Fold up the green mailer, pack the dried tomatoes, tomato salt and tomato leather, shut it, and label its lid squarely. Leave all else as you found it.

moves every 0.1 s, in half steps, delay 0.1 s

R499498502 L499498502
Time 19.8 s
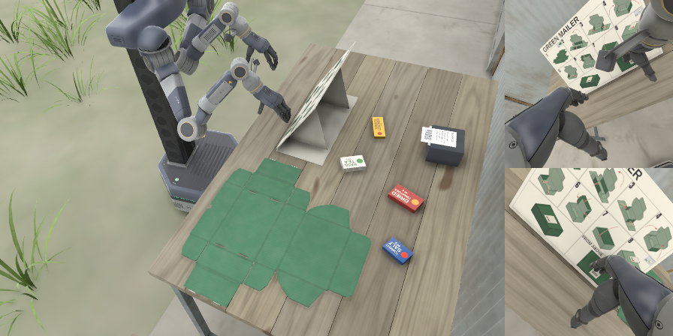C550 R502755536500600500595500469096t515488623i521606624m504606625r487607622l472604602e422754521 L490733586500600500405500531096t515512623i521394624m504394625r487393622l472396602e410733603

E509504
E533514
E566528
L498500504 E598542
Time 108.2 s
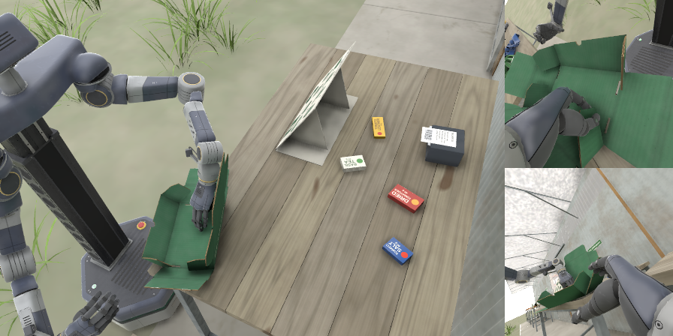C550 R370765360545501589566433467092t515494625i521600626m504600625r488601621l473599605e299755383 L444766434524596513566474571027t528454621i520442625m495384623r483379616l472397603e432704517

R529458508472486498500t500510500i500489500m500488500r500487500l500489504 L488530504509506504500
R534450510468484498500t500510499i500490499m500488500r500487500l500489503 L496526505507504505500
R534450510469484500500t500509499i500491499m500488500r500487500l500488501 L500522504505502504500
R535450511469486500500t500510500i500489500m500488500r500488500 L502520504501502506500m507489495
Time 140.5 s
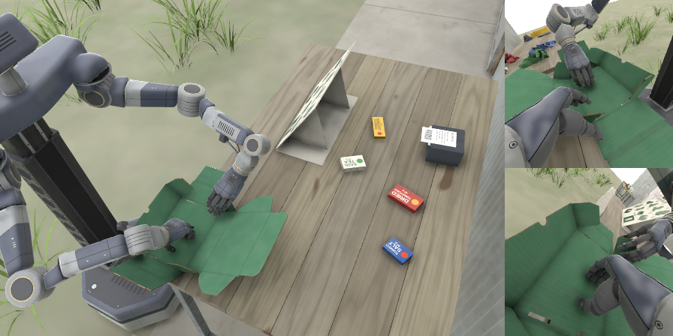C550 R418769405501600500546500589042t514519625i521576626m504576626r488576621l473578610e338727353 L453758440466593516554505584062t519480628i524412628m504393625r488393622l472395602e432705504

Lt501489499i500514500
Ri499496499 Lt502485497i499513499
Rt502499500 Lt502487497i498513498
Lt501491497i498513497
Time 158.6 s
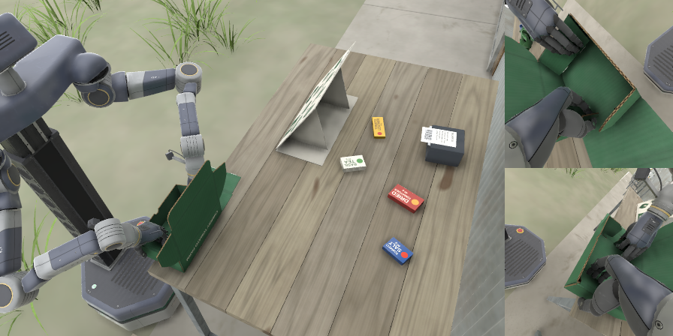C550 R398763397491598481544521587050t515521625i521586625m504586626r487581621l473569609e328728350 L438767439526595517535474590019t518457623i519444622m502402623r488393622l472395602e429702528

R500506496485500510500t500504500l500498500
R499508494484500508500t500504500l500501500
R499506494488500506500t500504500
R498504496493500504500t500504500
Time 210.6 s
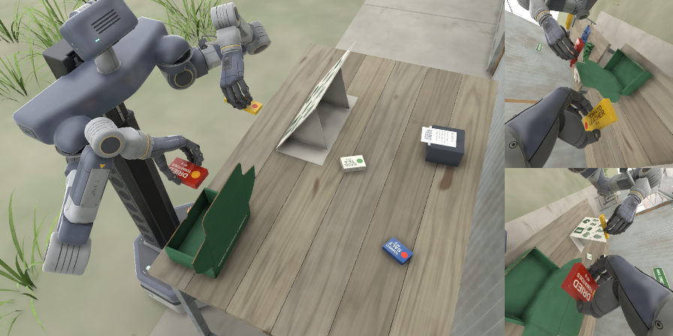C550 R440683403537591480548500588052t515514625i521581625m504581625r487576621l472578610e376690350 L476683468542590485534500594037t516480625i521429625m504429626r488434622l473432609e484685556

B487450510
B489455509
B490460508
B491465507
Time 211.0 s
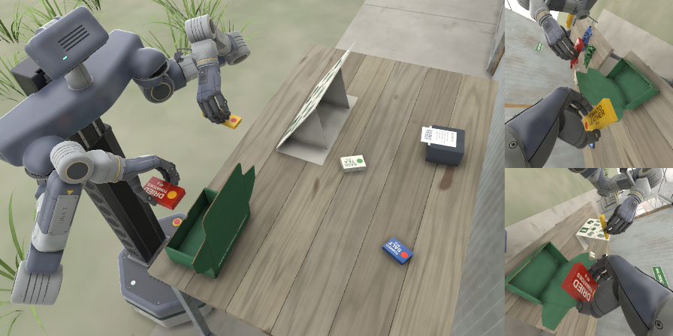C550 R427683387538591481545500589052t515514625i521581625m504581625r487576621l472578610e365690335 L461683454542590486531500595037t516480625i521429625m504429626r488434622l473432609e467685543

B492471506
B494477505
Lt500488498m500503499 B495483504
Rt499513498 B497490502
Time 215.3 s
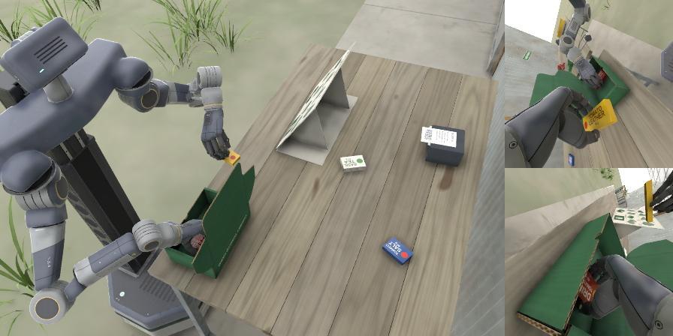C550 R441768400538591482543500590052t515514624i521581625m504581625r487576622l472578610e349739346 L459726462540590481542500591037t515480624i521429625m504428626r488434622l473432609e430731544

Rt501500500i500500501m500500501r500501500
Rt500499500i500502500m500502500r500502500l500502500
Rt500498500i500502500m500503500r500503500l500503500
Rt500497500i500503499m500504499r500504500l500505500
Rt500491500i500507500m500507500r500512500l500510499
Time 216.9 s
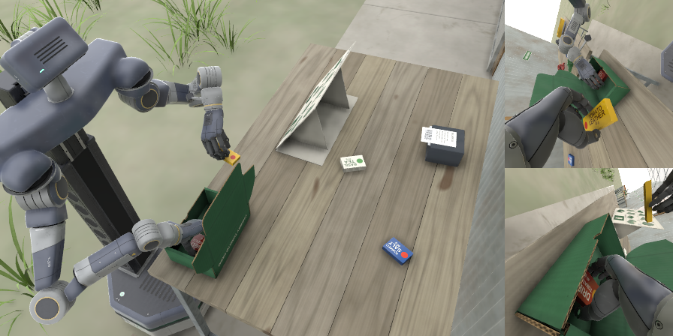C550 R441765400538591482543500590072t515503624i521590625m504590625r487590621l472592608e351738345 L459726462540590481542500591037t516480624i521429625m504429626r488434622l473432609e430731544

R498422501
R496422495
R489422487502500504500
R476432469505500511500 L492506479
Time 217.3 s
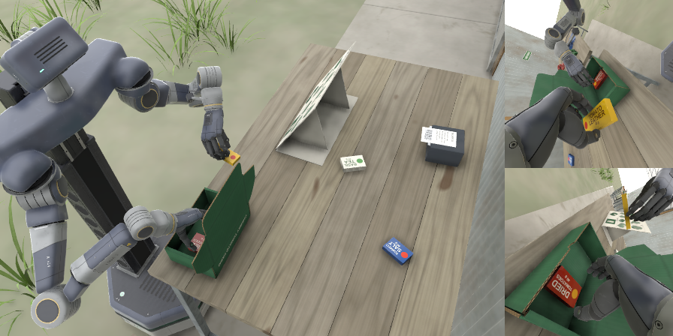C550 R440746399537591483543500590072t515503624i521590625m504590625r487590621l472592608e358730339 L459726462540590481542500591037t516480624i521429625m504429626r488434622l473432609e430731544

R458446447509500518500 L484520439
R449456432511500522500 L477530411
R446460426511500523500 L475532403
R446462426511500526500e464466480 L476532405e548500448
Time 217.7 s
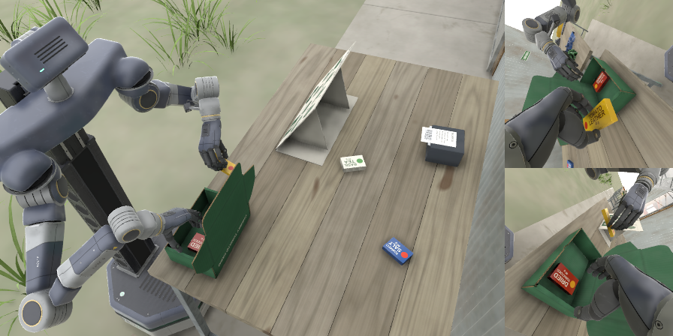C550 R430736386523597490542499591072t515503624i521590625m504590625r487591621l472592608e351723335 L456732445540590482542500591037t516480624i521429625m504429626r488434622l473432609e438733535

R446464426511500526500e466464481 L476532405
R444464427511500526500e468468485 L478536409
R444462427512500525500e471468487 L478546415
R458470445510500520500 L484564435
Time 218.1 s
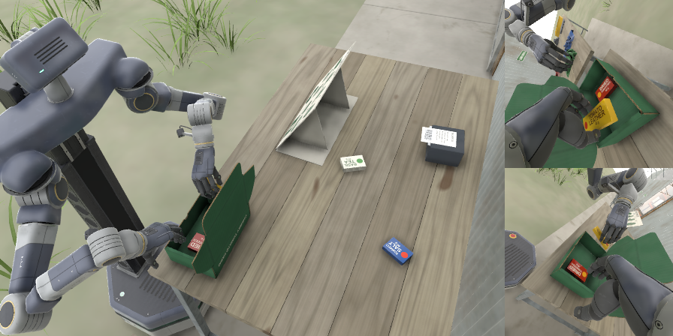C550 R419728372507600497542500591072t515503624i521590625m504590625r487591621l472592608e344716331 L451739427540590482542500591037t516480624i521429625m504429626r488434622l473432609e446734522

R481488474 L491584462
R496498495 L497592486
L502590499
L501576502
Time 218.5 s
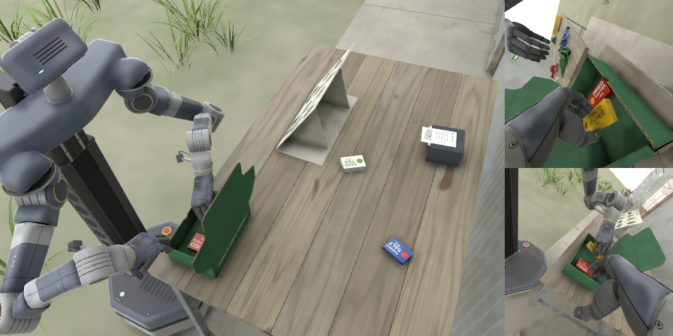C550 R415726367501600500542499591072t515503624i521590625m504590625r487591621l472592608e343715331 L450758420540590482542500591037t516480624i521429625m504429626r488434622l473432609e436743522

L500554500
L500530500
L499512503
hold
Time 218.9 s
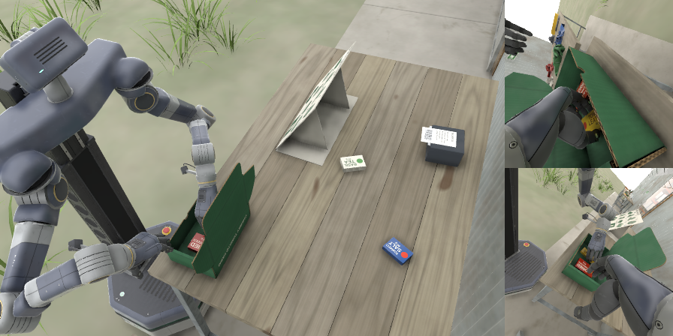C550 R415726367500600500542500591072t515503624i521590625m504590625r487591621l472592608e343714331 L450768419540590481542500591037t516480625i521429625m504429625r488434622l473432609e431746523

L499502503
hold
hold
L498500501500500500500
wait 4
Lt499488498
hold
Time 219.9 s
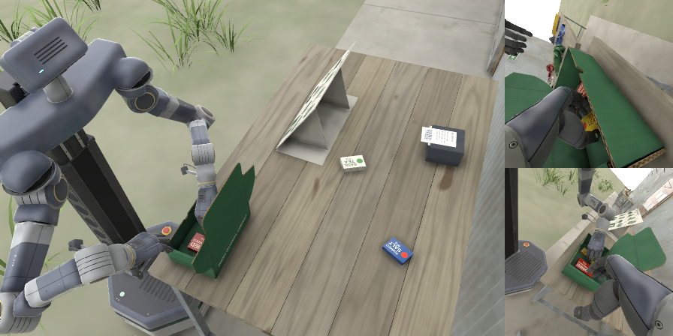C550 R415726367500600500542500591072t515503624i521590625m504590625r487591621l472592608e343714331 L450768419540590481542501591037t515481624i521429625m504428625r488434622l473432609e431746523

hold
Li499508498
Lt500494499i500504499m500502499
Lt500501500i501500500m500499500
Lt500502500i500498500m500498500r500498500l500498500
Lt500503500i500497500m500497500r500496500l500496500
Lt500503500i500496500m500495500r500495500l500495500
Lt500507500i500491500m500491500r500488500l500487500
Li500491500m500491500r500487500l500485500
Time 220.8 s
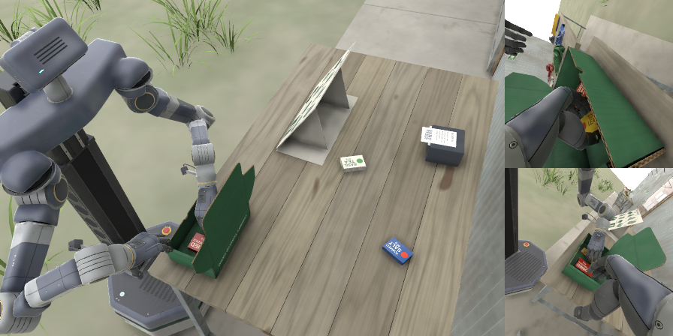C550 R415726367500600500542500591072t515503624i521590625m504590625r487591621l472592608e343714331 L450768419540590481542501591045t515485625i521425625m504424625r488429622l473428609e431746523

Lm500494500r500489500
hold
hold
hold
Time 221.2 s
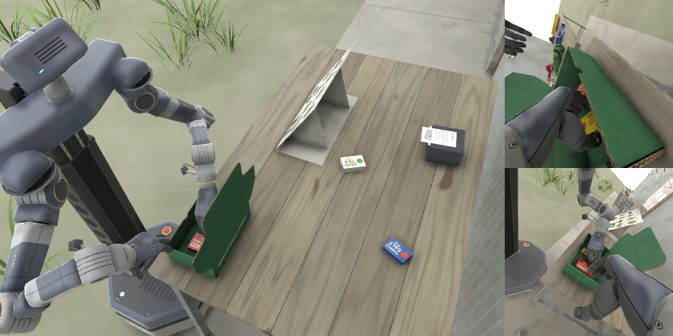C550 R415726367500600500542500591072t515503624i521590625m504590625r487591621l472592608e343714331 L450768419540590481542501591058t515490625i521417625m504417625r488416622l473414609e431746523

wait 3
L499478503
L499446503
L499424503
L499420503
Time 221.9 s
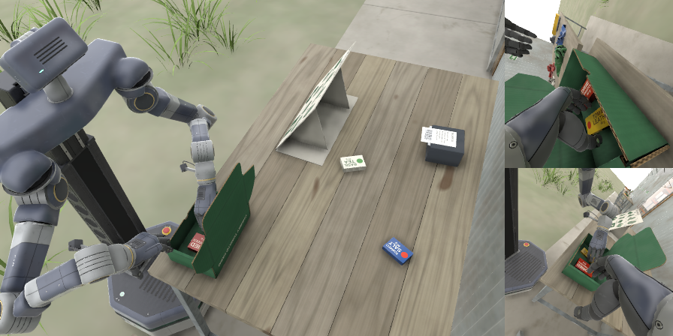C550 R415726367500600500542500591072t515503624i521590625m504590625r487591621l472592608e343714331 L450760420540590481542501591058t515490625i521417625m504417625r488416622l473414609e436743521

L502418508501498502500
L504416518501494502500
L509418536500486500500
L516424556499478503500
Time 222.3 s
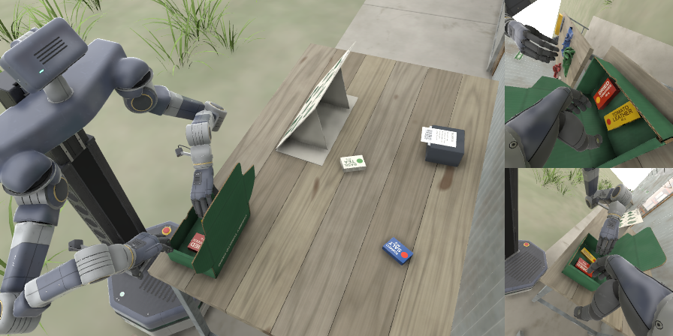C550 R415726367500600500542500591072t515503624i521590625m504590625r487591621l472592608e343714331 L451742422540590482539501592059t515490625i521417625m504417625r488416622l473414609e447735519

L522428567497472504500
L521428570499472503500e517460534
L522428572499472503500e518454536
L524430571500472504500e514454533
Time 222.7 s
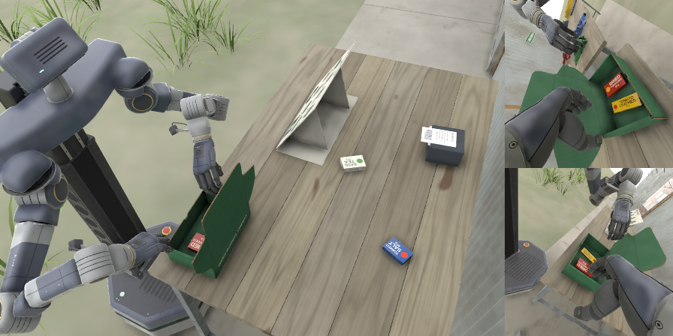C550 R415726367500600500542500591072t515503624i521590625m504590625r487591621l472592608e343715331 L456726437541591489520503598059t515490625i521417625m504417625r488416622l473414609e450727526

L524430571500472504500e511452532
L523428569499470503500e511448537
L523428569497470504500e507440541
L524428571498472505500e495426558
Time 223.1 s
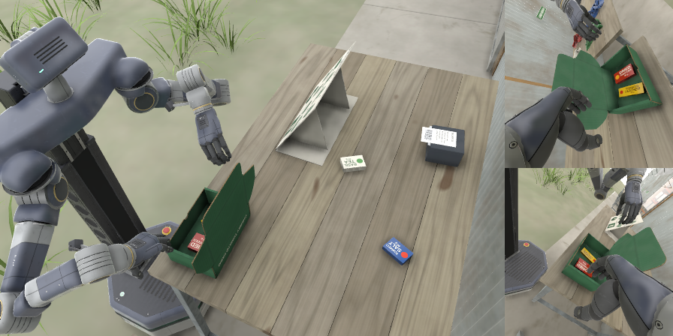C550 R415726367500600500542500591072t515503624i521590625m504590625r487591621l472592608e343715331 L461710453540592497498504600059t515490625i521417625m504417625r488416622l473414609e451716535

L524428571500472504500e480412572
L524430571499472503500e471418563
L530434570499470503500e464428558
L541438569499470503500e463436547
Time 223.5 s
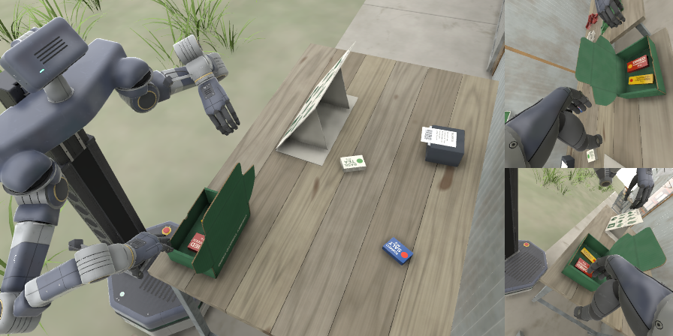C550 R415726367500600500542500591072t515503624i521590625m504590625r487591621l472592608e343715331 L467694469537593504476505597059t515490625i521417625m504417625r488416622l473414609e445698549

L556448564497470504500e471456532
L569462560498468505500
L582478554500468504500
L589490546499470503500
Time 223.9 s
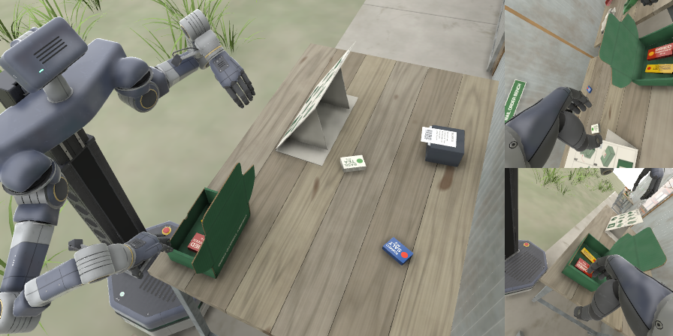C550 R415726367500600500542500591072t515503624i521590625m504590625r487591621l472592608e343714331 L480684483532594511454505588059t515490625i521417625m504417625r488416622l473414609e441691553

L592496542498472501500
L594498541498472501500e508486494
L593500539501472502500e512482492
L593500539501472502500e521482483
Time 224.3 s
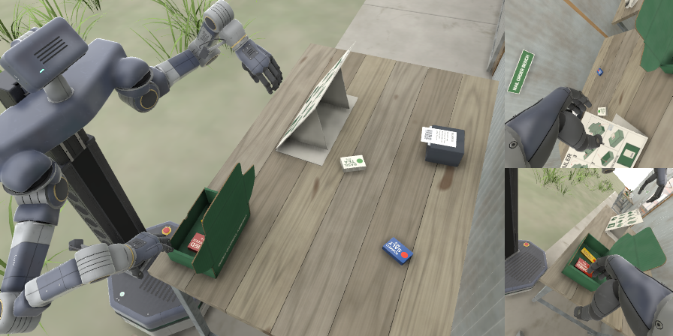C550 R415726367500600500542500591072t515503624i521590625m504590625r487591621l472592608e343715331 L501683493526595516435505576059t515490625i521417625m504417625r488416622l473414609e443687552

L594500538498472501500e522482481
L596500538498472501500e523478478
L594500538500472500500e530480470
L594500538500472500500e538486459
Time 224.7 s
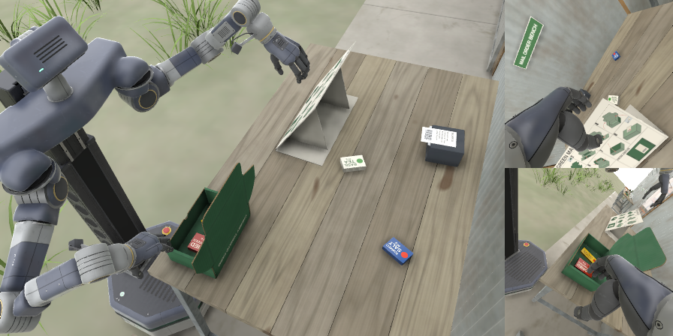C550 R415726367500600500542500591072t515503624i521590625m504590625r487591621l472592608e343715331 L524684503518596521419503558059t515490625i521417625m504417625r488416622l473414609e448683547

L593508539498472501500e537488457
L587524542499470503500e532490460
L577540545501470502500e524496468
L568556547500472500500e519512475
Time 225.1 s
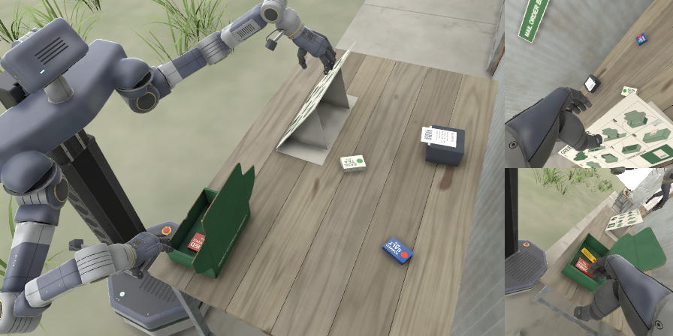C550 R415726367500600500542500591072t515503624i521590625m504590625r487591621l472592608e343714331 L541687511511597523409501540059t515490625i521417625m504417625r488416622l473414609e455680539

L559570547498472501500e518518478
L553576545498472501500
L535558532500480500500
L514526511
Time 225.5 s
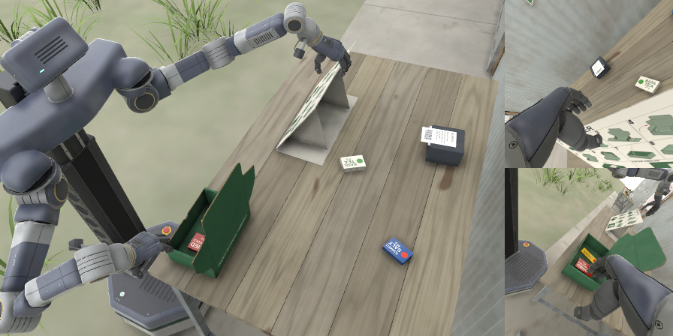C550 R415726367500600500542500591072t515503624i521590625m504590625r487591621l472592608e343714331 L554702522504597523402500520059t515490625i521417625m504417625r488416622l473414609e458684535

L501504497502498499500
hold
hold
R497494499 L497494499
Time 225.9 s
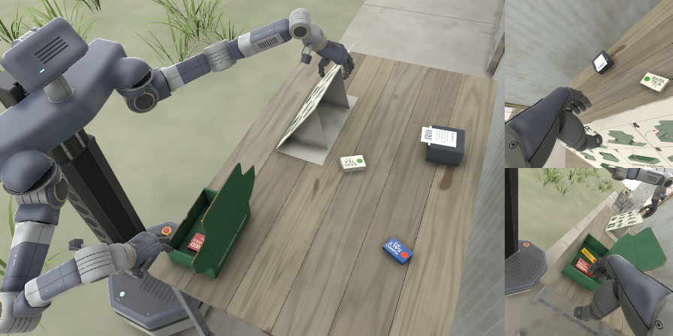C550 R415726367500600500542500591072t515503624i521590625m504590625r487591621l472592608e343714331 L555703522504597524402500518059t515490625i521417625m504417625r488416622l473414609e458684534

R498482501e502480499 L498482501e502482499
R498464501e502464499 L497464499e502464499
R497452499e504456498 L496450500e503454496
R496450500e505456497 L496448500e504454494
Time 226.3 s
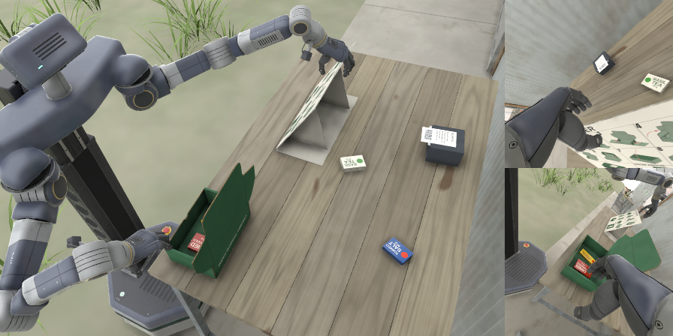C550 R415720367500600500542500591072t515503624i521590625m504590625r487591621l472592608e343708330 L555698522504597524402500518059t515490625i521417625m504417625r488416622l473414609e458677534

R498456501e504458498 L497454499e504458494
R498462501e503460501 L497462499e503462496
R497464499e501462502 L498464501e502462499
R497472499e497468504 L498470501e500466500
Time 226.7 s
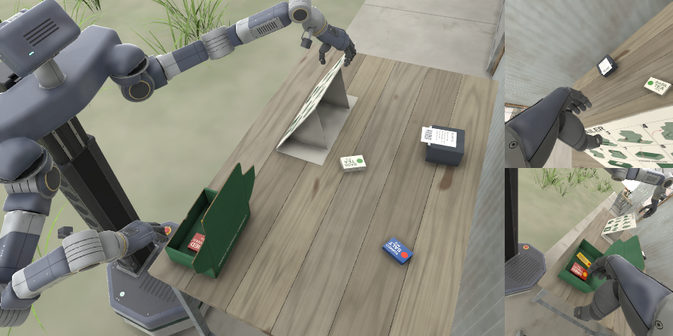C550 R415710367500600500542500591072t515503624i521590625m504590625r487591621l472592608e343699330 L555688522504597524402500518059t515490625i521417625m504417625r488416622l473414609e459668534

hold
hold
hold
hold
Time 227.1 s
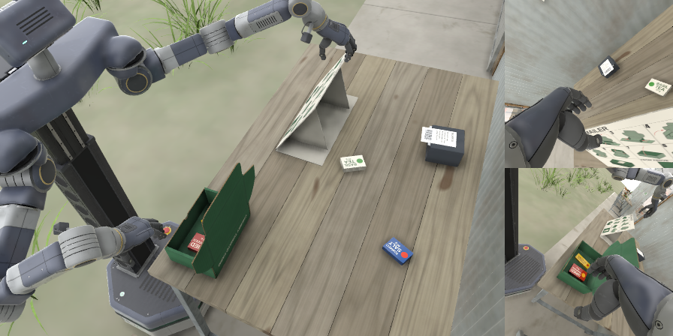C550 R415708367500600500542500591072t515503624i521590625m504590625r487591621l472592608e343697331 L555686523504597524402500518059t515490625i521417625m504417625r488416622l473414609e458666534

hold
hold
B501503494
B503507483
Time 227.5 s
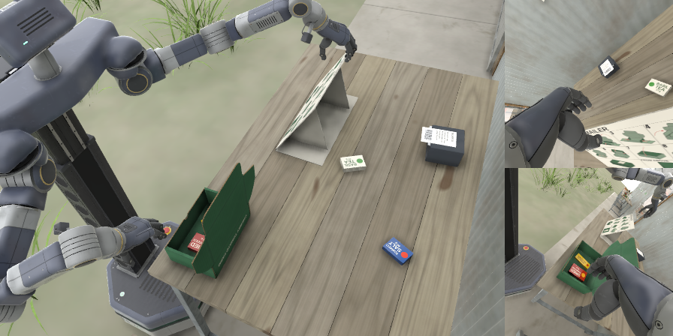C550 R414708367501600500543500590072t515503624i521590625m504590625r487591621l472592608e342697331 L555686522505597524402500519059t515490625i521417625m504417625r488416622l473414609e459666534

B505512471
B507516460
B509521450
B511524441
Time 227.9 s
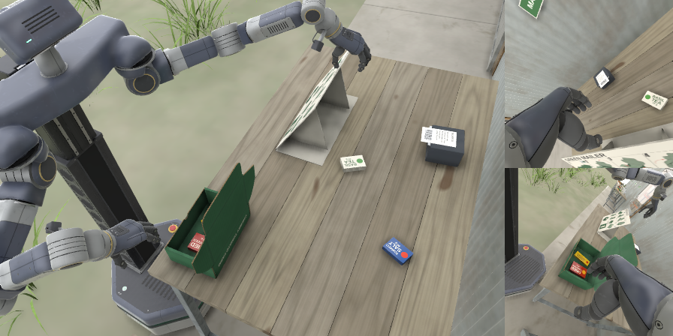C550 R409708365500600500553500585072t515503624i521590625m504590625r487591621l472592608e334697338 L568686502507597523405500530059t515490625i521417625m504417625r488416622l473414609e473666526

B513527434
B514529429
B514530426
B514530425
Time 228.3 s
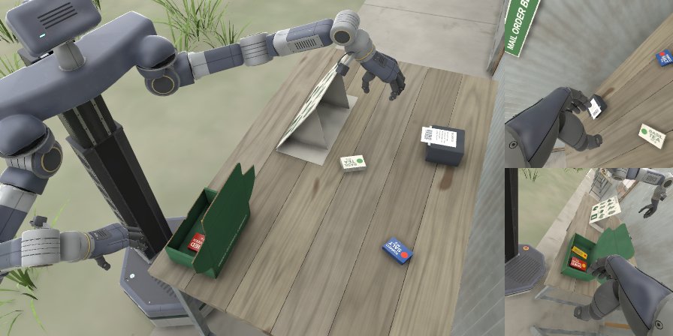C550 R400708363500600500570500571072t515503624i521590625m504590625r487591621l472592608e320697353 L584686463512597521414500550059t515490625i521417625m504417625r488416622l473414609e497666506

B514530425
B514529428
B513527432
B512525438
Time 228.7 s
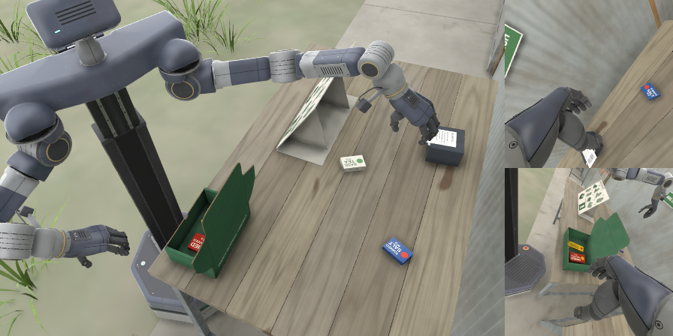C550 R390708364500600500584500554072t515503624i521590625m504590625r487591621l472592608e309697372 L591686420516597518427500568059t515490625i521417625m504417625r488416622l473414609e516666482

B510522446
B508518456
B506514466
B504510477
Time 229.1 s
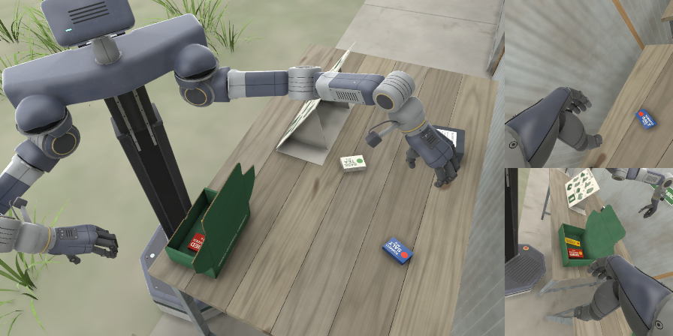C550 R384708365500600500591500542072t515503624i521590625m504590625r487591621l472592608e305697384 L591686392519597516437500578059t515490625i521417625m504417625r488416622l473414609e525666464

B502505489
hold
hold
hold
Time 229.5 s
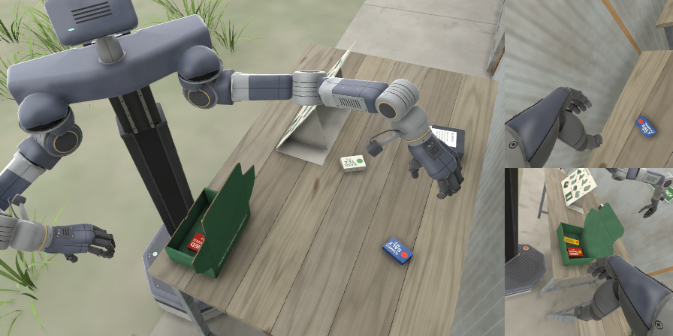C550 R383708366500600500592500540072t515503624i521590625m504590625r487591621l472592608e305697386 L591686389519597515439500579059t515490625i521417625m504417625r488416622l473414609e526666462

hold
hold
hold
hold
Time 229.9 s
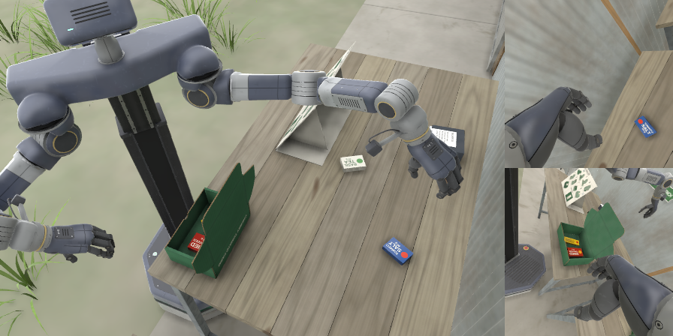C550 R383708365500600500592500540072t515503624i521590625m504590625r487591621l472592608e305697386 L591686389519597515439500579059t515490625i521417625m504417625r488416622l473414609e526666462

hold
L497530503t500505500i500494500m500494500r500494500l500498500
L497564503t500514500i500486500m500486500r500486500l500491497
L498578504t500521499i500482500m500479500r500481500l500486495
L498576504i500487499m500483500l500488495
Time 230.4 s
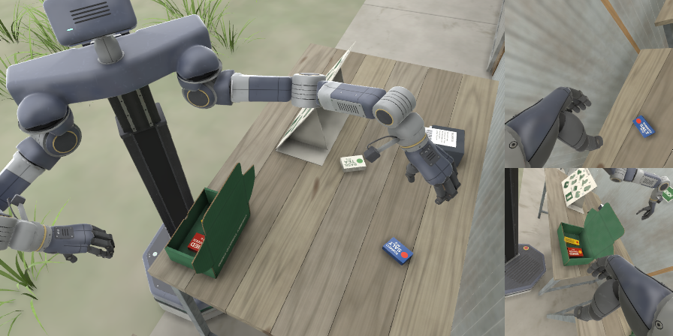C550 R383708366500600500592500540072t515503624i521590625m504590625r487591621l472592608e305697386 L590695389519597515439500579078t515499625i521406626m504407625r488406622l473408608e527674464

L497576503i500492499r500491499l499491496
L496574505i500497499l499495497e497538514
L496574505t500501500r500497500
L497574503
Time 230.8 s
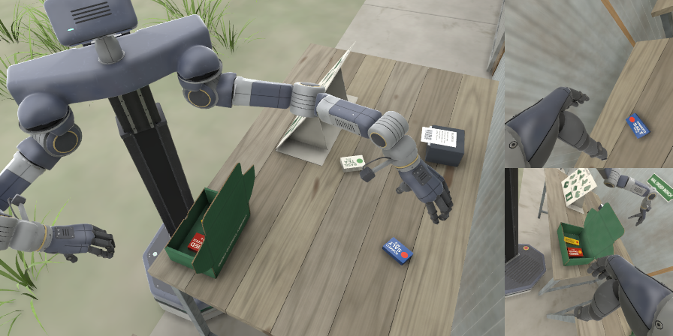C550 R383708365500600500592500540072t515503624i521590625m504590625r487591621l472592608e305697386 L590712390519597515439500579096t515512623i521395625m504394625r488394621l472397603e526683467

L497576503
L497576503
L498574504500498500500
L498574504e489530500
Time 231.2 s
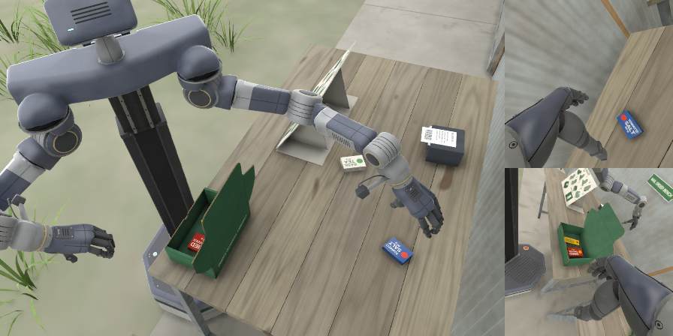C550 R383708365500600500592500540072t515503624i521590625m504590625r487591621l472592608e305697386 L590732390519597515438500579096t515512623i521394624m504393625r488393622l473398604e523693468

L497574503e489528500
L496574505e487532499
L497576503e485532494
L497570503e486528492
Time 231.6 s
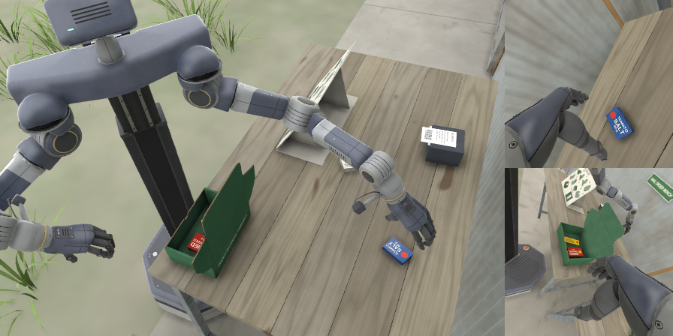C550 R383708366500600500592500540072t515503624i521590625m504590625r487591621l472592608e305697386 L590747390519597515438500578096t515512623i521394624m504393625r488393622l473398604e521699468

L497542503e492516494
hold
hold
hold
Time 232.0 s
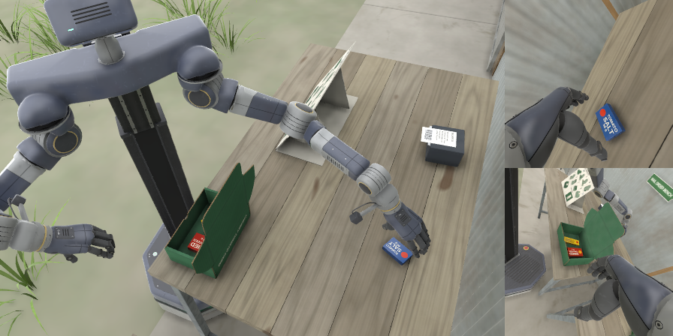C550 R383708366500600500592500540072t515503624i521590625m504590625r487591621l472592608e305697386 L590754390519597515438500579096t515512623i521394624m504393625r488393622l473398604e520702468

hold
hold
hold
L498496499
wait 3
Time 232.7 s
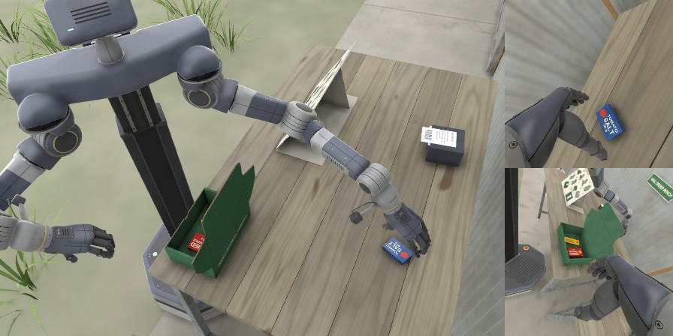C550 R383708365500600500592500540072t515503624i521590625m504590625r487591621l472592608e305697386 L590754390519597515438500578096t515512623i521394624m504393625r488393622l473398604e520701467

L499524502
L499550502
L500554500500502500500
L500542500
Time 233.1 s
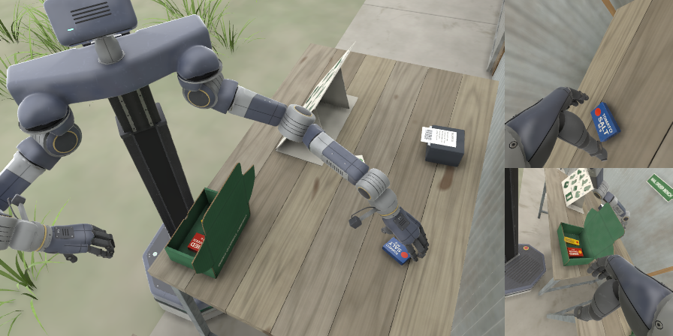C550 R383708365500600500592500540072t515503624i521590625m504590625r487591621l472592608e305697386 L590764390519597515439499579096t515512623i521394624m504393625r488393622l473398604e518704465

L497534501
L497528503
L499516502
hold
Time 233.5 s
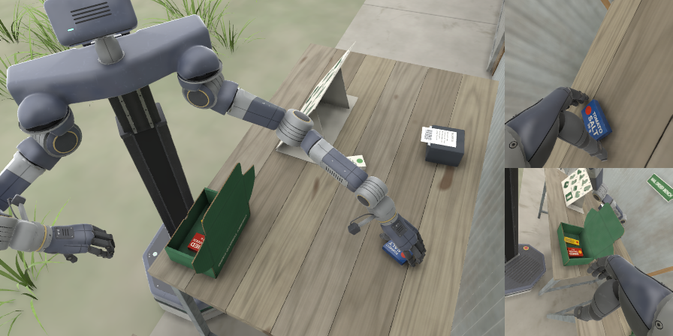C550 R383708366500600500592500540072t515503624i521590625m504590625r487591621l472592608e305697386 L590769390519597515439499579096t515512623i521394624m504393625r488393622l473398604e517706463

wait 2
Lt500494501i500505501m500505500r500505500l500505503
hold
Lt500493501i500506501m500505500r500504500l500505502
Lt500495501i500505500m500505500r500504500l500505502
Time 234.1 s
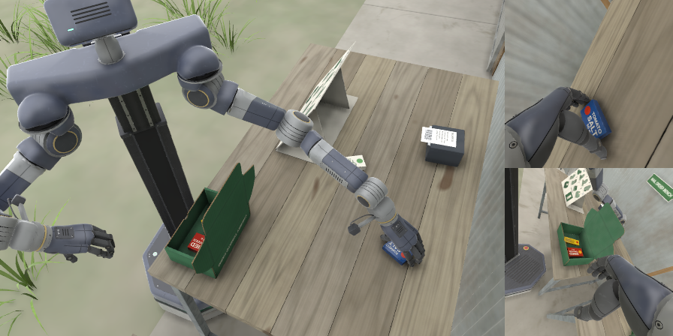C550 R383708366500600500592500540072t515503624i521590625m504590625r487591621l472592608e305697386 L590769390519597515439500579093t515507624i521400625m504398625r488398622l473405607e517706463

Li500505500m500505500r500504500l499505502
Li500504500m500505500r500504500l499506501
Li500505500m500505500r500504500l499505500
Li500505500m500505500r500504500
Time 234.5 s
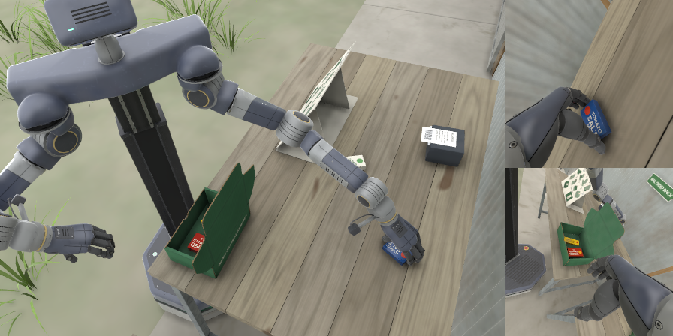C550 R383708365500600500592500540072t515503624i521590625m504590625r487591621l472592608e305697386 L590769390519597515439500579083t515503626i521406626m504404625r488402622l473414610e517706463

Lt500500499i500504500m500505500r500504500
Lt500497499i500504500m500505500r500504500l500503500
Li500505500m500505500r500504500l500506500
Lt500496500m500505500r500504500l500506500
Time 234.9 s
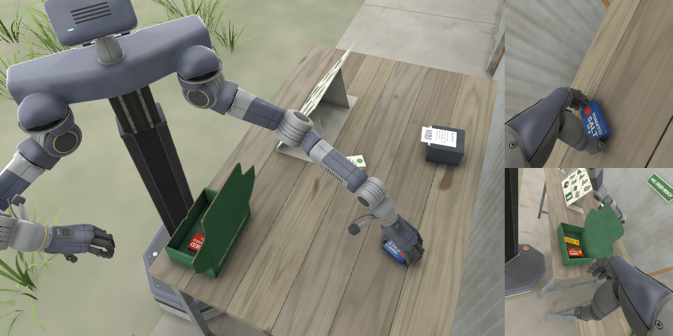C550 R383708365500600500592500540072t515503624i521590625m504590625r487591621l472592608e305697386 L590769390519597515439500579075t515501624i521411625m504410625r488407622l473417609e517706463

Lt500494500i500499500m500505500r500505500l500505500
Lt500499500i500499500m500505500r500505500l500505500
Lt500494501i500503500m500501500r500507500l500494500
Lt499489501i500506500m500502500
